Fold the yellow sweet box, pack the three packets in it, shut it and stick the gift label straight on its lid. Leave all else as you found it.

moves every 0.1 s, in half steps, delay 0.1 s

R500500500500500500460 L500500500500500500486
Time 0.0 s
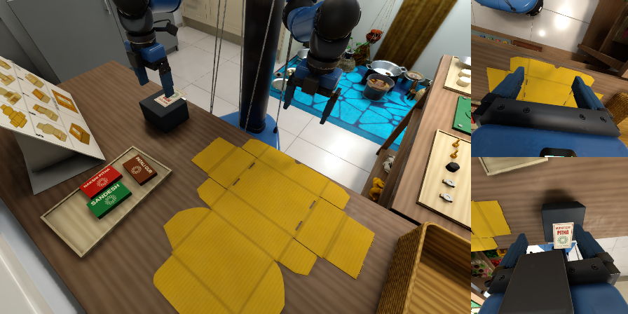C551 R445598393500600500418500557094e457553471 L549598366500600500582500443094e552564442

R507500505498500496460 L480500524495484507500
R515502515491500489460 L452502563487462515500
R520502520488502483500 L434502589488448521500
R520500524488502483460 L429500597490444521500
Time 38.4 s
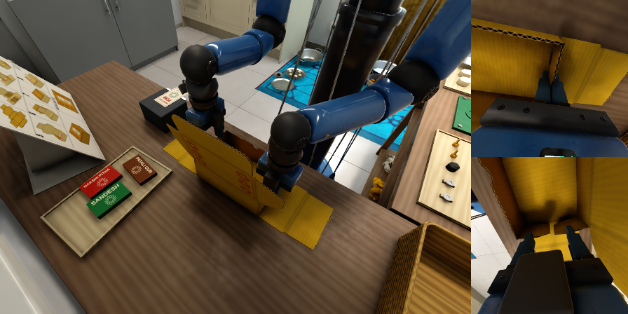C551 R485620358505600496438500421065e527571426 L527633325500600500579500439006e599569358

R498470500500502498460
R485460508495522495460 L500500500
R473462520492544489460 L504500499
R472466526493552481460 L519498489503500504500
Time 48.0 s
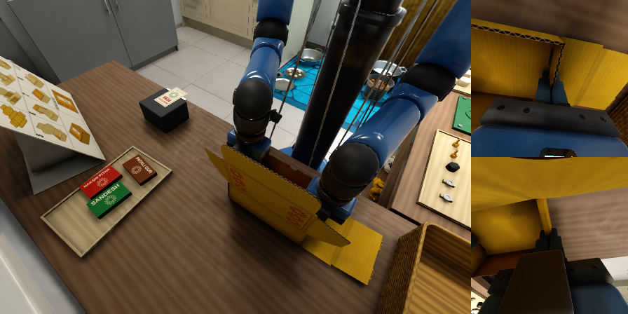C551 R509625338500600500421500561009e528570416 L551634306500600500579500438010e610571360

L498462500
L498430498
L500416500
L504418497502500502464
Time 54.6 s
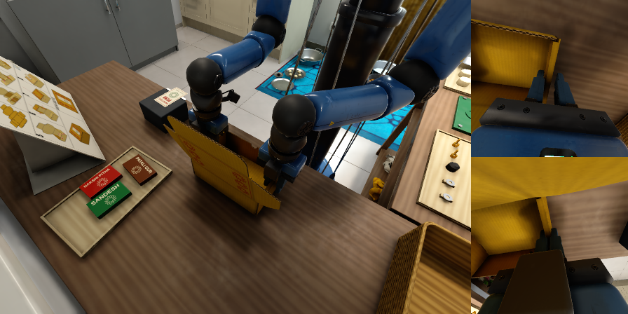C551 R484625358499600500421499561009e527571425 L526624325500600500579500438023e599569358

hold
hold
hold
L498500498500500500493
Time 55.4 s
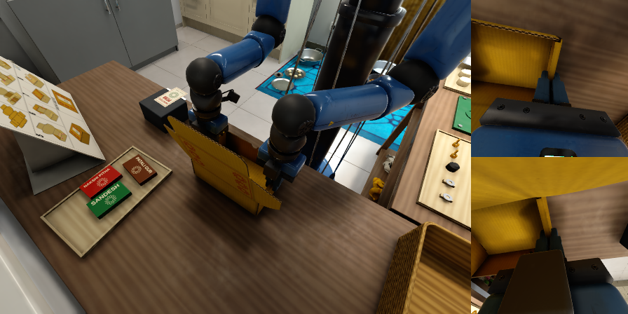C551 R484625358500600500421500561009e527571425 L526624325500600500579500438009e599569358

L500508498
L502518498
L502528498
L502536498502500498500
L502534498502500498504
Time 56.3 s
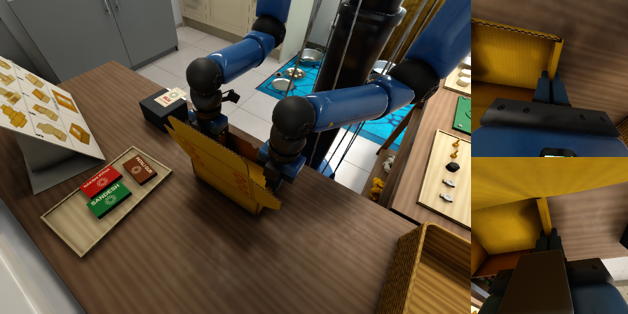C551 R484625358500600500421500561009e527571425 L526625325499600499579500439009e599569358

hold
hold
hold
hold
R517506489 L516500485
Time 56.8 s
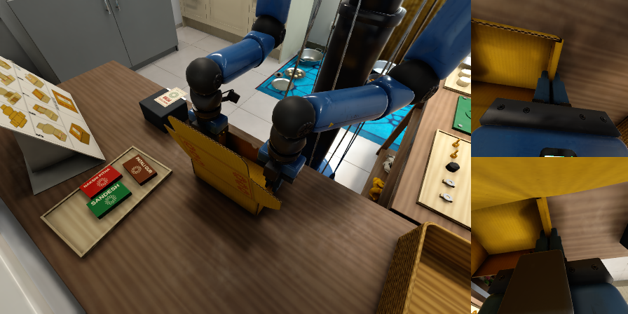C551 R484625358500600499421500561009e527571425 L526625325499600499579500439009e599569358

R531500477 L532496473
R540498470 L541496466
R542500469 L544500467
R531502479 L533502477
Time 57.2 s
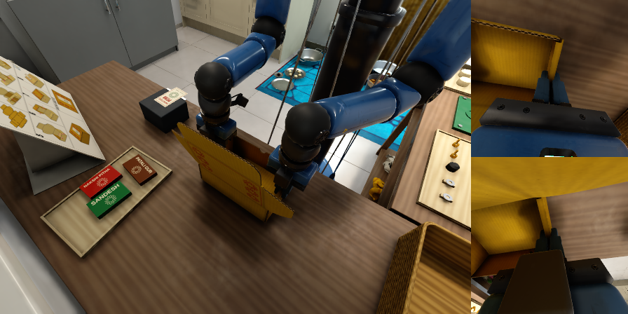C551 R491625352500600500421500562009e527571424 L532625320500600500579500438009e602570358

R517504489500500500525 L518504487500500498525
hold
hold
hold
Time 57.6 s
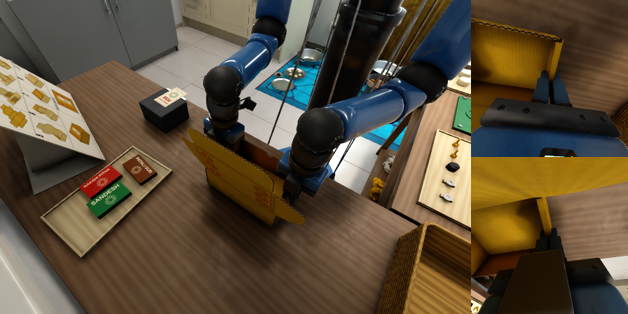C551 R494625350500600500421500562010e527571423 L536625317500600500579500438019e604570358

hold
hold
hold
hold
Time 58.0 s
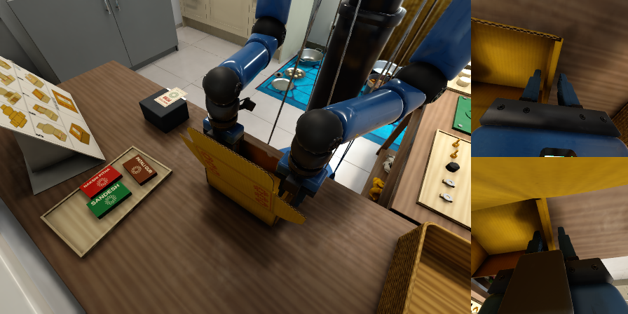C551 R494625350500600500421500562034e527571423 L536625317500600500579500438034e604570358

hold
hold
R500500502 L500500502
hold
hold
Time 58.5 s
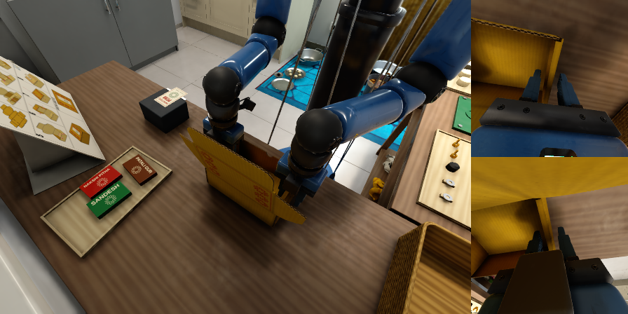C551 R494625350500600500421500562034e527571423 L536625317500600500579500438034e604570358

hold
R490452503 L500464500
R477412509500494500534 L502428498500498502500
R447422524500468500500 L509424493504490512500
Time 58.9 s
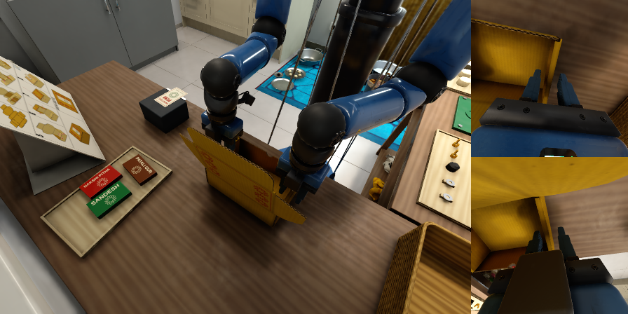C551 R493618351500600500421500561034e527571423 L536620318500600500579500438034e604570358

R415456539500438500500 L522440485509482521500
R394478546500426500500 L535456477519472530500
R385490545502424502500 L544466471530466536500
R386504521502422502500 L548470467536464537500
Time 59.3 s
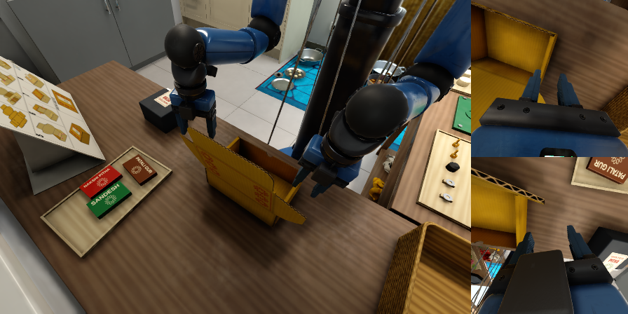C551 R474609359501600499402501521068e523570421 L542607314481598509586521453034e609571360

R391518490500422502500 L546468467538464537500
R398532456500424502500 L532468469539464533500
R403542434500424502500 L516468473542464526510
R410544426500426502500 L491470479544468514500
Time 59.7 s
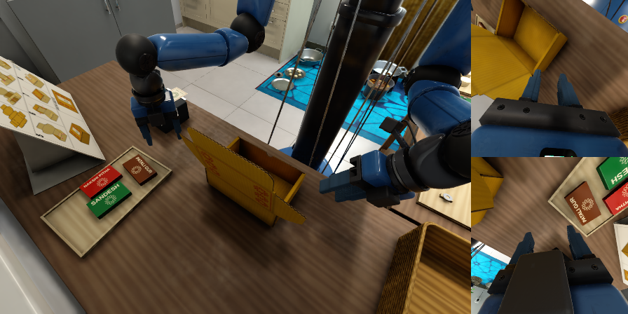C551 R451614355500600500407500464068e510566412 L550600307452583527584553489034e614571361

R417542430500432502500 L472472486547472505500
R442528452500454500500 L460472488551472501500
R475510480498480500500 L454470487555470500500
L452466487559468499500
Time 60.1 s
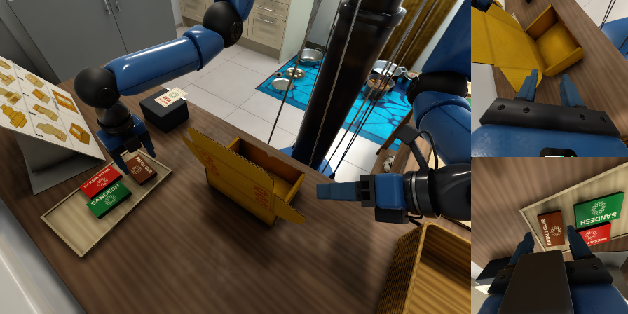C551 R436622342501600500429501429068e494555397 L542593303439566545579551533044e609569349

L454464487559468499500
L453464485558468497500
L451466483560468497500
L449466481562468495500
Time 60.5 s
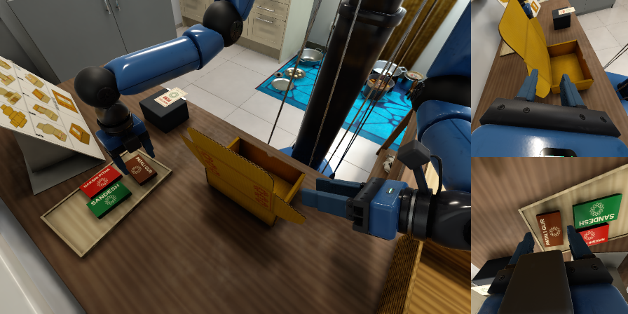C551 R437622342500600500429500429068e494555397 L533586300429547553569530566044e606568343

L449468481562466493500
L451466481564464493500
L453468481565464490500
L467476485545476493500
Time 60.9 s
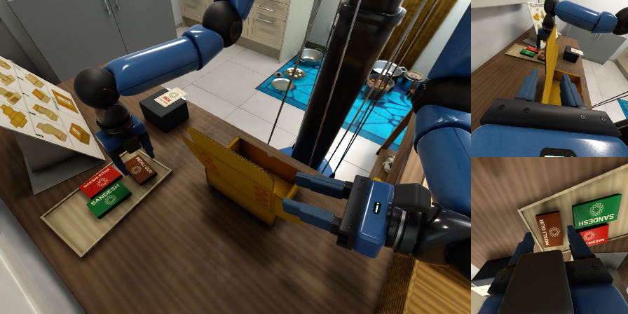C551 R436622342500600500429500429068e494555397 L522579296417525550549489586044e604566339

L487490494518490497500
hold
hold
L502500500500500500500
hold
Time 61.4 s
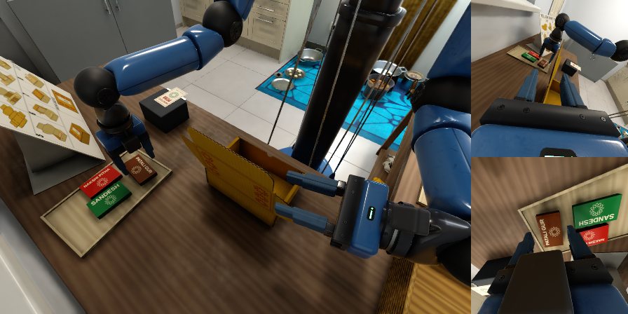C551 R436622342500600500429500429068e494555397 L519577294414520547542475587044e603566339

R502508500
R504530497
R504548497500502500500
R502552498
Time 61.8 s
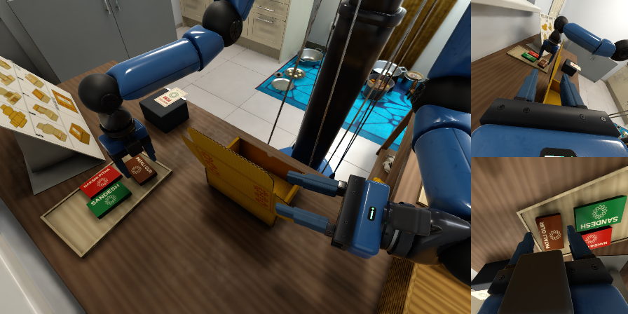C551 R437626342500600500429500429068e494555397 L519577294414520547542475587044e603566338

R502542500500500500497
R502520500
R500504500
hold
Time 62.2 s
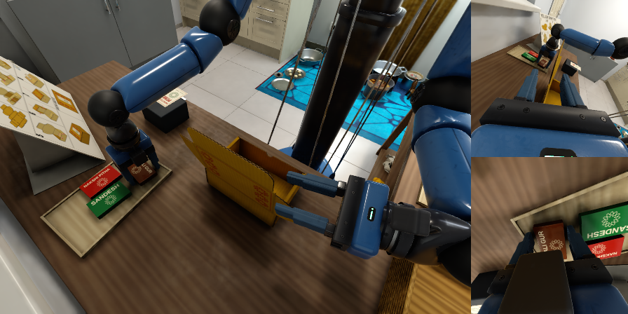C551 R437634342501600500429500430065e493554395 L519577294414520547542475587044e603566338

R500500502500500502497
hold
R500500500500500500497
hold
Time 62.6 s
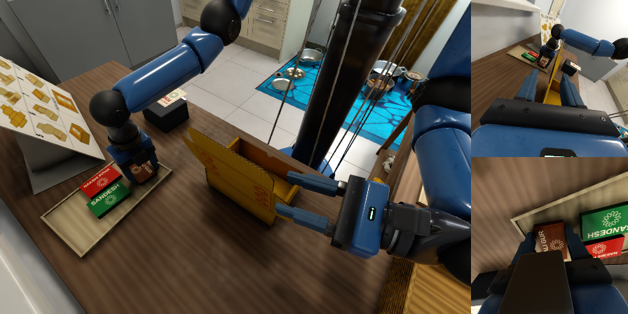C551 R437634342500600500429500430059e493554395 L519577294414520547542475587044e603566338

R500498500500500500497
hold
R500500500500500500497
R500500500
hold
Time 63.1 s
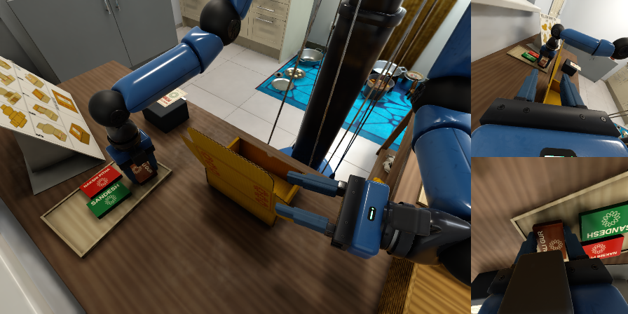C551 R437634342500600500429500430054e493554395 L519577294414520547542475587044e603566338

hold
R500494500500500500497
R500474500
R505450503500502500500
R516424514500508500500
R535416531500516500500 L500498502
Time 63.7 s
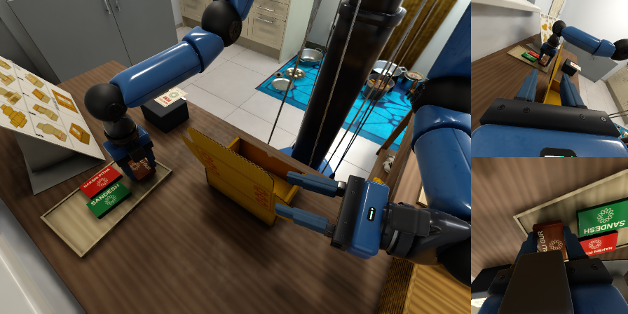C551 R437628342500600500429500430054e494555396 L519577294414520547542475587044e603566338

R561430556500532500500
R584452572500546498500
R594466575500552498500
R598474558502552500500
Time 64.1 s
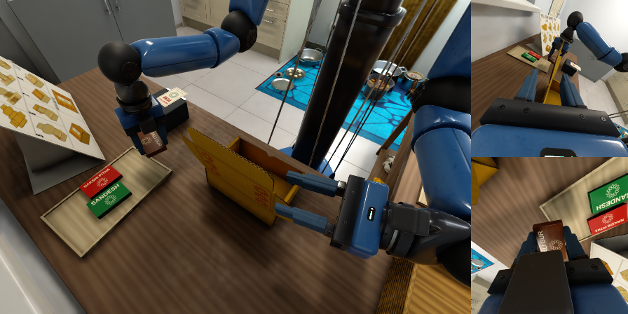C551 R449613353500600499415499448054e507564408 L519577294414520547542475587044e603566338

R602484519502552500500
R604492478502554498500
R605500446500554498500
R606504428500552498500
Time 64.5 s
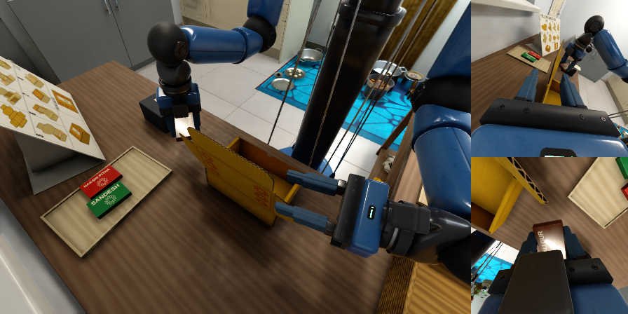C551 R471609358499600500401499485054e520569418 L519577294414520547542475587044e603566339

R608506423500552498500
R610506421500552498500
R610506421500552498500
R608504421500552500500
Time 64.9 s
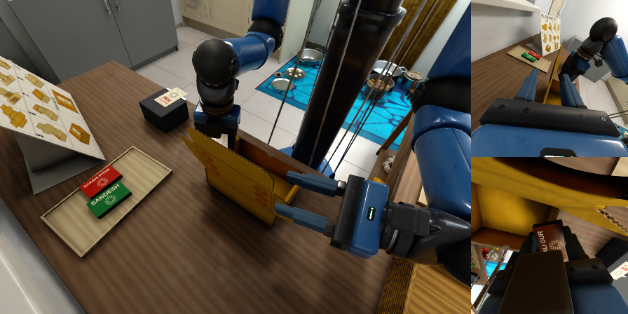C551 R497610340500600500404500529054e525569412 L518577294414520547542475587044e603566339

R610506421500554500500
R597504431498546498500
R555502461498526498500
R516500487
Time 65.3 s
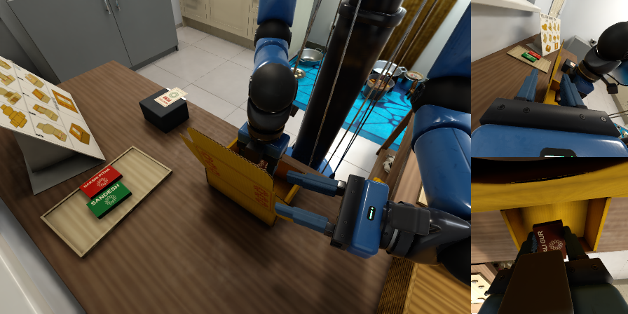C551 R517611326499600500419499558054e528566404 L519577294414520547542475587044e603566339

hold
hold
R500540500500500498500
R502582500
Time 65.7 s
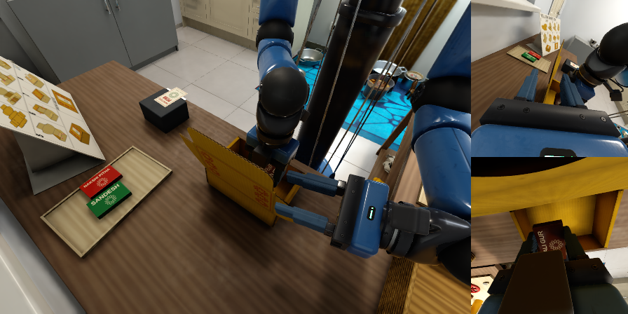C551 R519611324500600500421500561054e528566402 L518577294414520547542475587044e603566339

R502596500
R500590500
R500566502
R500538502500500500511
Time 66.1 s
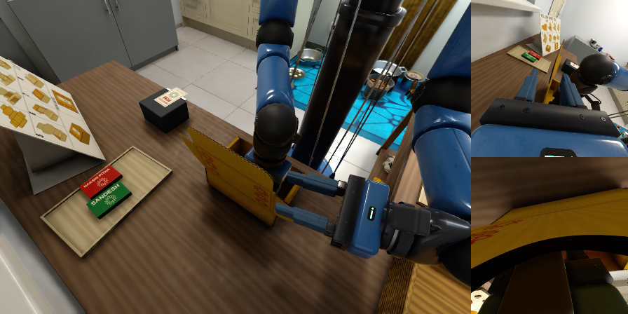C551 R519632324501600500421500562054e528566403 L519577294414520547542475587044e603566339

R500514502
R500502500
hold
hold
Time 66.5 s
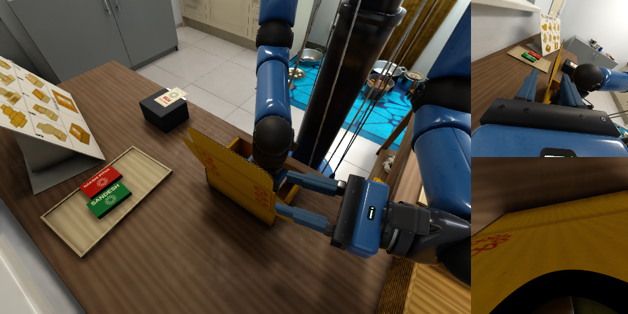C551 R519635324500600500421500561054e528566403 L519577294414520547542475587044e603566339

hold
R500490500
R500446500
R498402502
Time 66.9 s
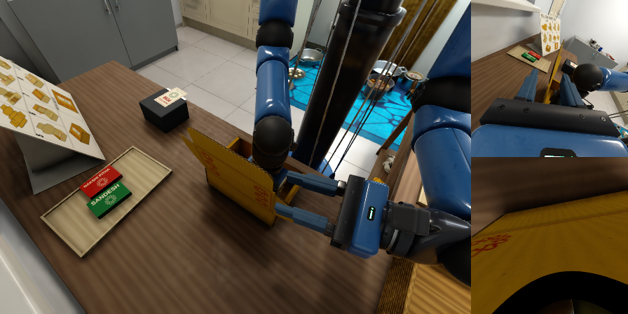C551 R519634324501600500421500562065e528566403 L519577294414520547542475587044e603566339

R491390507
R476404518498500500503
R447436536496500503500
R421468556497500505500
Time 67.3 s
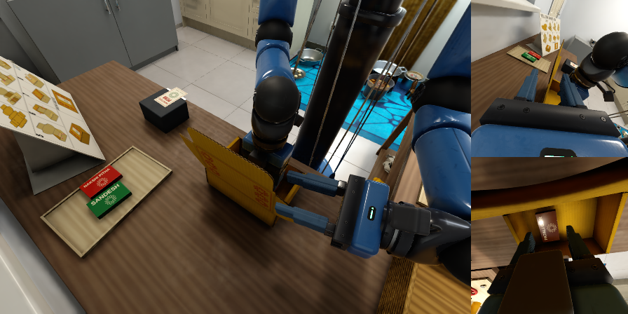C551 R516613326500600499421501561065e527567405 L519577294414520547542475587044e603566339

R407488566495500505500
R399498572493500505500
R396500572493498507500
R397498572495498507500
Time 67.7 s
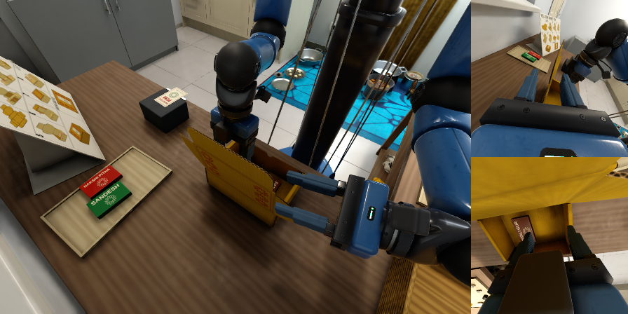C551 R497609339497600494421501561068e525569416 L519577294414520547542475587044e603566339

R397498572495500507500
R397500570495500507500
R396504560495500507500 L500500500
R394506546493500507500
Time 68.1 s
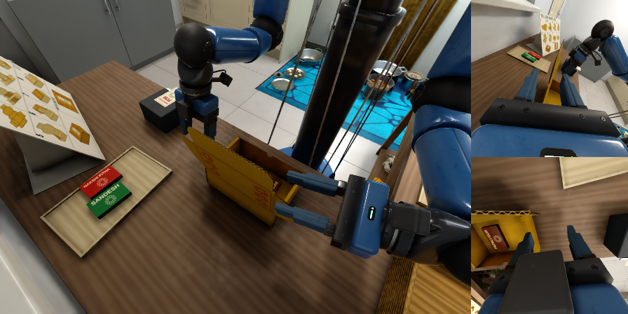C551 R475609355493599490420501561068e525570423 L519577294414520547542475587044e603566339

R391512514493500507500
R390520480495500507500
R388526456495500507500
R387528446493500507500
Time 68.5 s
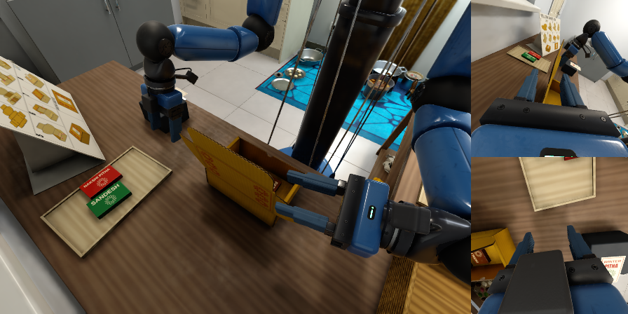C551 R451612358489598484420501560068e517569419 L519577294414520547542475587044e603566339

R387528446493498507500
R389526446493498507500
R391524447493500505500
R398522451493500505500
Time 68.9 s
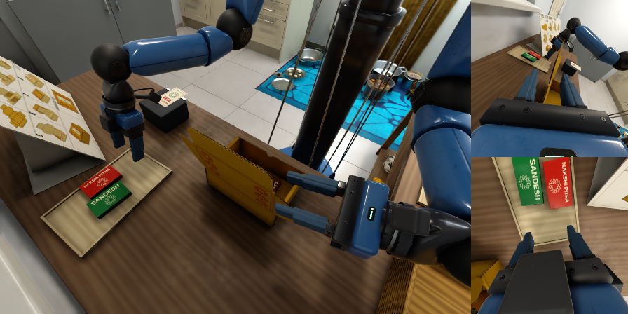C551 R427618347486597480420501560068e499562407 L519577294414520547542475587044e603566339

R432514466495500505500
R476504485
hold
hold
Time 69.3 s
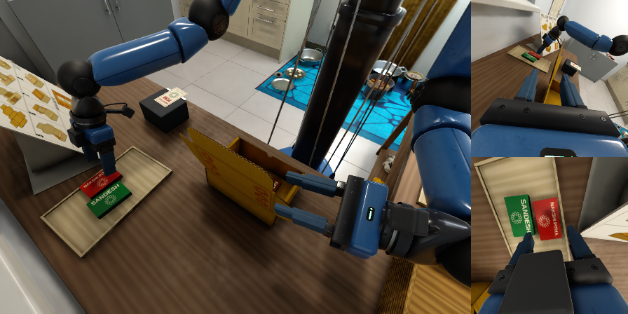C551 R412622340484596477420501560068e486552400 L518577294414520547542475587044e603566339

hold
R499522496500504502500
R499544494500506502500
R499550496
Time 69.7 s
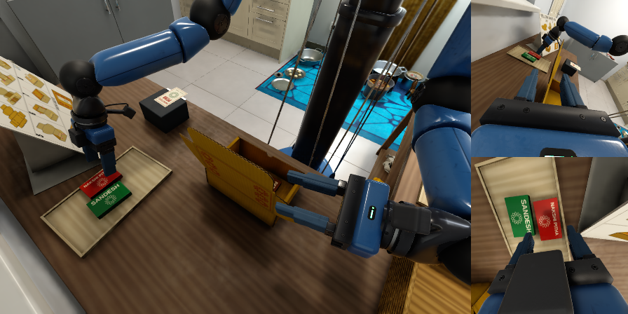C551 R413623340482596477420500561068e486552399 L519577294414520547542475587044e603566339

R500544500500502500497
R500526502
hold
hold
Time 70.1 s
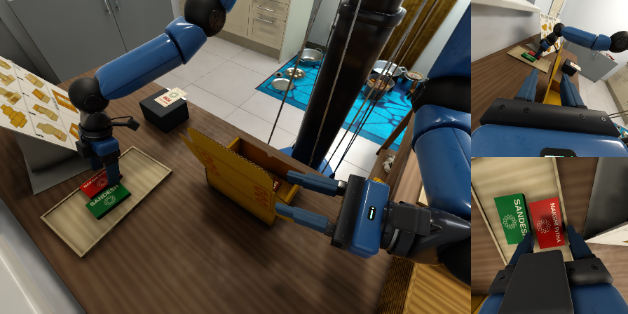C551 R412631339482595476422501562068e484550397 L519577294414520547542475587044e603566339

R501512504502500502497
hold
R503512506504498501497
hold
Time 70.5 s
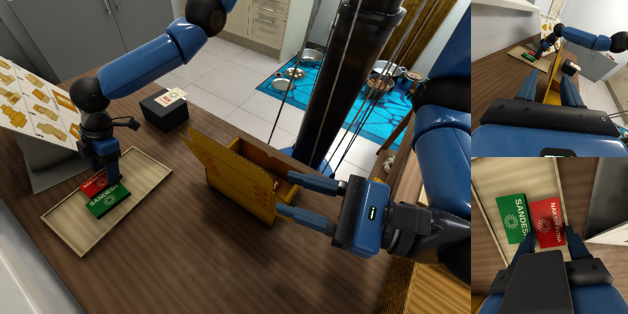C551 R412631339482595475422501562063e484550398 L519577294414520547542475587044e603566339

R501512506504500499497
hold
R501512504502500502497
hold
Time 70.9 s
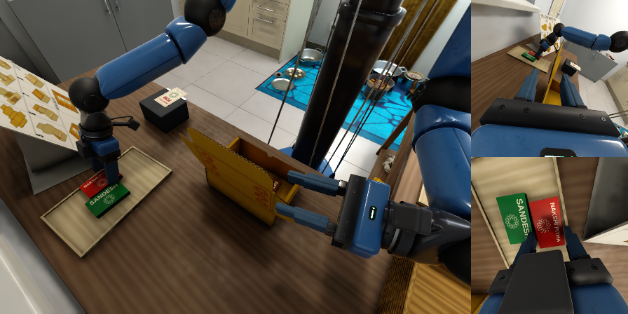C551 R412631339482595476422501562057e484550397 L519577294414520547542475587044e603566339

R501512504502500502497
hold
R501508504
R501492504
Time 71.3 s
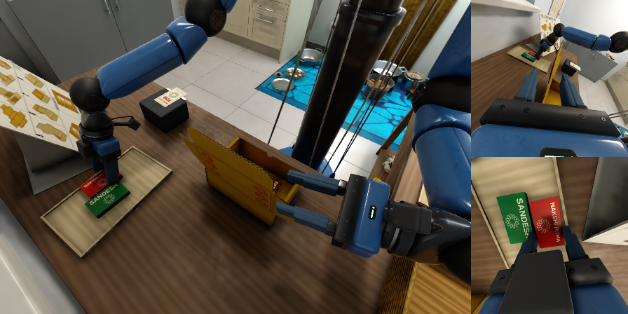C551 R412631339482595476422501562054e484550398 L519577294414520547542475587044e603566339

R503468504
R515434506
R537418517
R568436532
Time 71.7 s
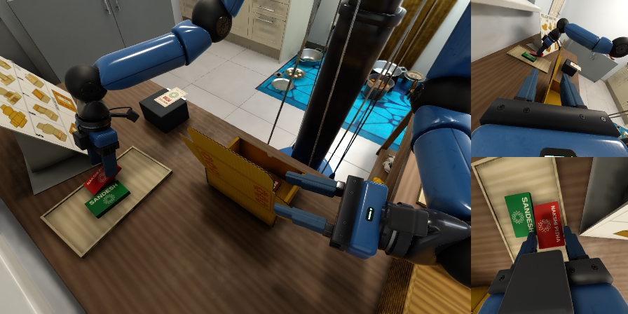C551 R416619341482595477422500562054e491556402 L518577294414520547542475587044e603566338

R595464542
R611482550
R613486554
R612484560
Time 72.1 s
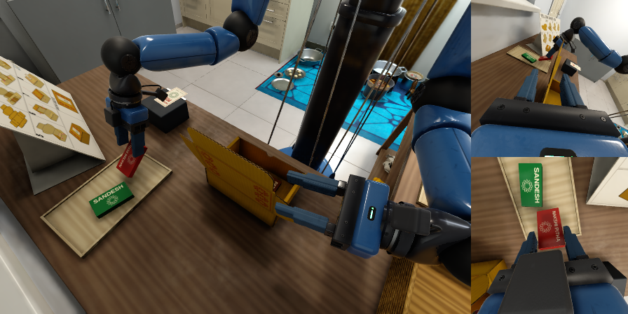C551 R435614350481595477422500562054e506565412 L519577294414520547542475587044e603566338

R611480564
R609478567
R608480563
R607484537
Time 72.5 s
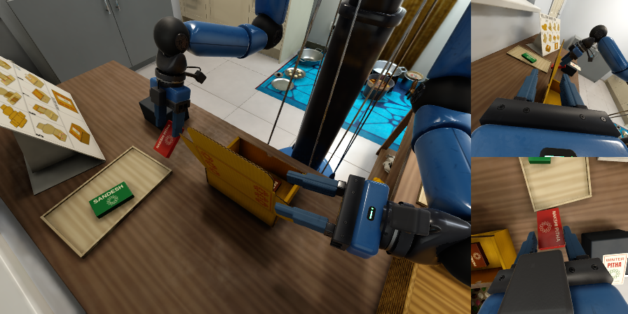C551 R462609365481595477422500562054e531571431 L519577294414520547542475587044e603566338

R606492504
R609500470
R609506443
R607508431
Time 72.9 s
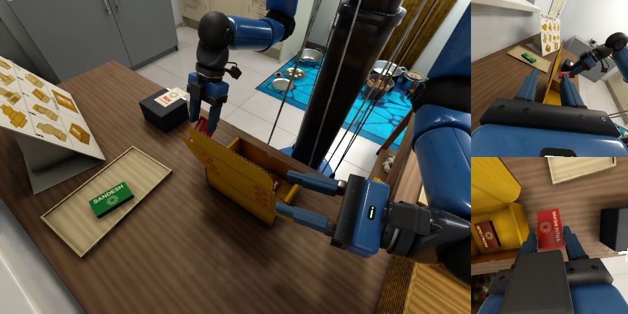C551 R482608362481595477422499562054e537571440 L519577294414520547542475587044e603566339

R609508429500498498500
R609508429
R601508434
R565504458
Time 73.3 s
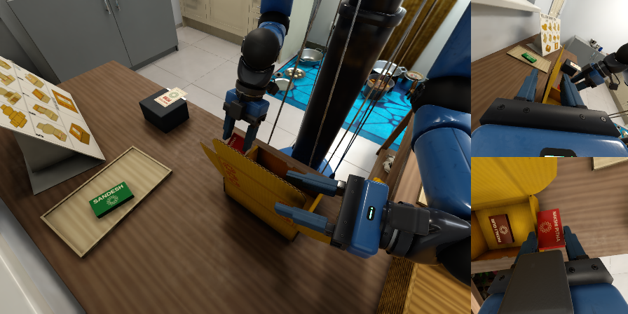C551 R505610347481596477421499562054e533571438 L518577294414520547542475587044e603566339

R524500486
R504500499
hold
hold
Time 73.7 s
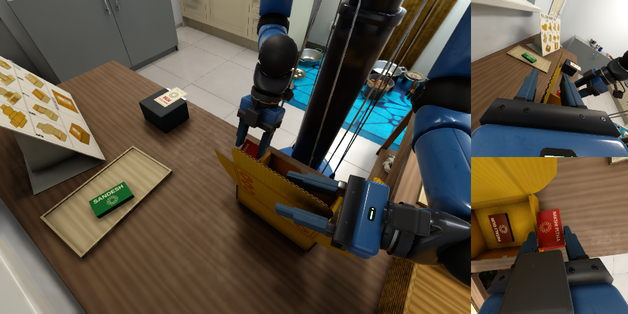C551 R511610344481596477421500562054e532571435 L519577294414520547542475587044e603566339

hold
R528526482
R555552463500502500500
R566562456500504498500
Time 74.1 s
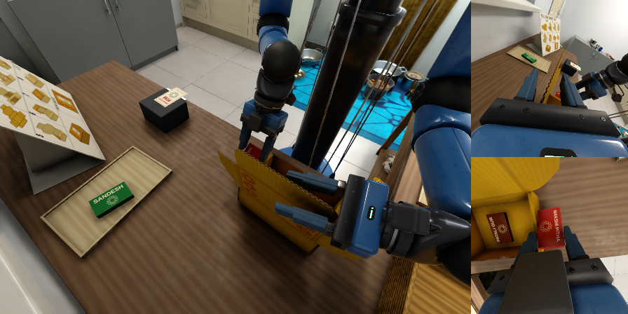C551 R515614341482596477421500562052e532571434 L519577294414520547542475587044e603566339

R565562458500504498497
R563562460500504500500
R541540474
R500500500500500500500 L500500500
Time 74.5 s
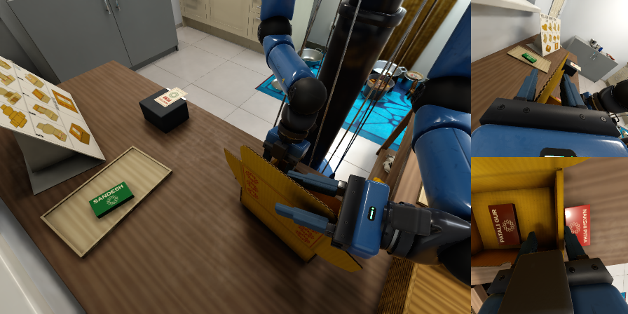C551 R528627333480596478424499564051e532571426 L519577294414520547542476587045e603566338

R485486506500500500497
hold
R500500500500500500497
hold
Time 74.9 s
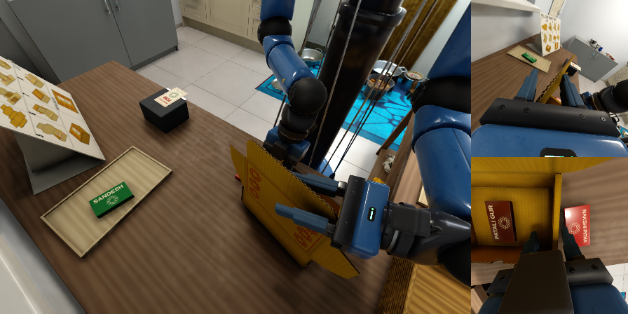C551 R527626333480596478424499564043e532571426 L519577294414520547542475587044e603566338

R502498500500500500497
hold
R500500502500500500497
hold
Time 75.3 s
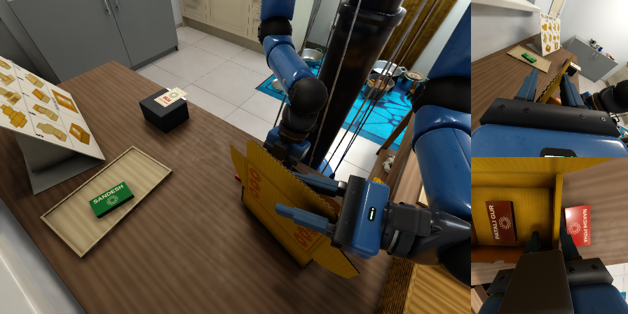C551 R527626333480596478424499564038e532571426 L519577294414520547542475587044e603566338

R500500500500500500497
hold
R500500500500500500497
hold
